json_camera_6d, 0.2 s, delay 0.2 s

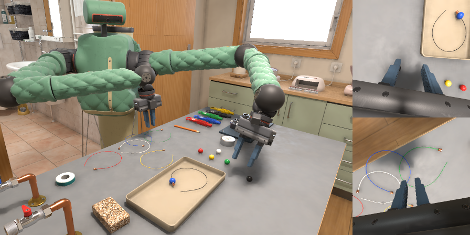R -113 27 1019, 8 94 34, 78 -27 56, 17. L 213 133 746, -36 93 11, -70 -35 62, 45. Camera 459, 4 -93 -35
{"right": {"position": [-0.113, 0.027, 1.019], "rotation": [-0.617, -0.226, 0.753, 0.783, -0.268, 0.561], "gripper": 0.017}, "left": {"position": [0.213, 0.133, 0.746], "rotation": [-0.613, -0.151, -0.775, -0.702, -0.347, 0.622], "gripper": 0.045}}

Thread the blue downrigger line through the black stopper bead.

{"right": {"position": [-0.109, 0.046, 1.024], "rotation": [-0.192, -0.346, 0.918, 0.981, -0.056, 0.184], "gripper": 0.014}, "left": {"position": [0.251, 0.143, 0.758], "rotation": [-0.686, -0.262, -0.679, -0.596, -0.334, 0.731], "gripper": 0.045}}
